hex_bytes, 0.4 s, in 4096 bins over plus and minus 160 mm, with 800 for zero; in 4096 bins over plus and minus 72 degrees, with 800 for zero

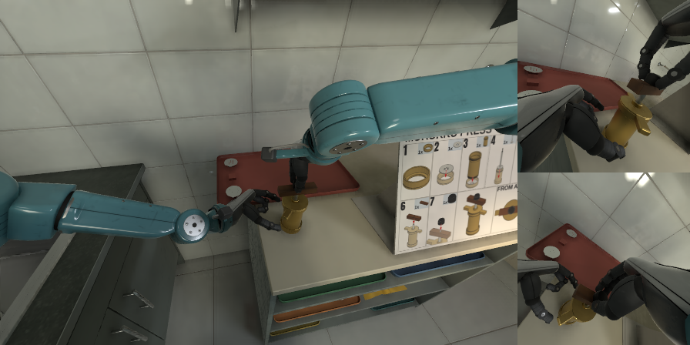R 88 292 313, 0 100 -1, 5 1 100, 16, tips 14 30 124, 23 60 125, 6 62 125. L 47 401 314, 90 42 -6, -7 1 -100, 52, tips 15 -1 124, 15 -93 125, 6 -43 74. Base. Head -10 40. Camera 457, 0 64 77, 100 0 0

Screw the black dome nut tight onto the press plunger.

80080181F80180780FFB97F680E7FB8007F37F98027F37F780080080080080080074D800800800800800800800800800800800800800800
